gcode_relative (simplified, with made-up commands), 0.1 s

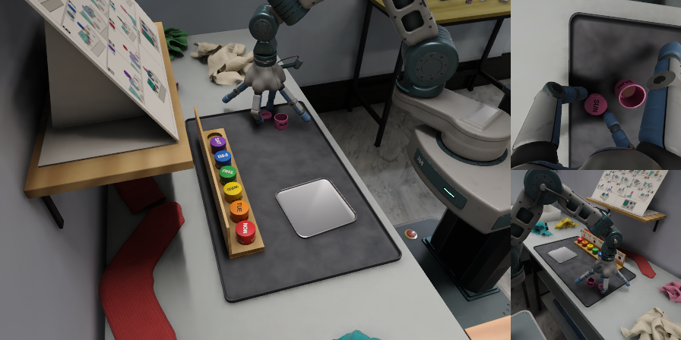R 470 -332 25, 0 0 -100, 64 77 0, 47, tips 0 -33 157, 124 0 138, 0 33 158, -124 0 138. Base. Camera 746 526 650, -20 -70 -69, -96 28 -1

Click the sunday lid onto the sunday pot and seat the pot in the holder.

G91 G1 X0.0 Y0.0 Z0.0 A0.0 B0.0 C0.0 S37.2
